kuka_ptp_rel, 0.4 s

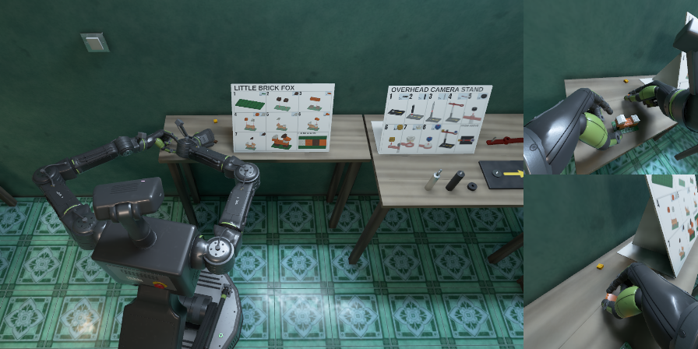R joints 87 8 -93 81 33 -83 146, 638 36 800, 53 40 -75, 61 -79 2, 4, tips 15 33 125, 16 60 125, 7 44 65, -10 41 58, -21 40 53. L joints 77 59 -83 107 70 -28 76, 548 127 814, 7 -77 -64, -100 -7 -3, 22, tips 15 -21 125, 15 -73 125, 6 -44 74, -10 -40 66, -21 -39 59. Torso joints 221. Base. Camera -354 -431 2108, 54 10 -84, 19 -98 0

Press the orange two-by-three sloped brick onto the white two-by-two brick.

R: PTP_REL {A1 1.60, A2 7.56, A3 0.28, A4 5.40, A5 3.02, A6 13.76, A7 -11.74}
R: GRIP(0.0)
R: SET_ring({ring_x 0.1, ring_y 1.1, ring_z -1.0})
L: PTP_REL {A1 -0.04, A2 0.04, A3 -0.03, A4 -0.01, A5 0.03, A6 0.08, A7 -0.06}
L: GRIP(22.1)
